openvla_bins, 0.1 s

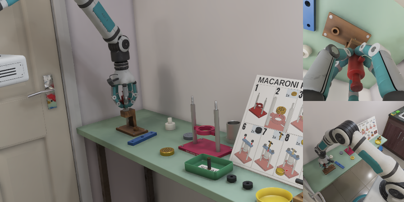R -109 12 1682, 9 96 25, -18 -23 96, 23, tips 0 -14 146, 17 -5 146, 14 18 146, -12 18 146, -15 -5 146. Camera 542, -9 -96 -25

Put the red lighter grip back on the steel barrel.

127 128 128 132 167 138 13 128 128 128 128 128 128 128 128 128 128 128 128 128 128 128
